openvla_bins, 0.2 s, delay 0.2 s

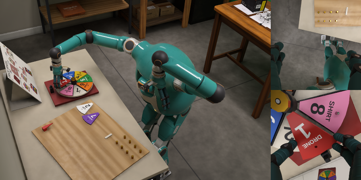R -502 -49 2044, -4 75 66, -6 66 -75, 74, tips 0 -48 145, 12 44 146, -12 42 147. L 99 39 1484, -3 74 67, -61 -54 57, 126, tips 0 75 145, 12 -74 147, -12 -74 147. Base. Camera 1426, 3 -75 -67

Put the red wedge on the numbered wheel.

128 133 131 126 128 128 119 128 128 128 128 128 128 128 128 128 128 128 128 128 128 128 255 128 128 128 128 128 128 128 128 128 128 128 128
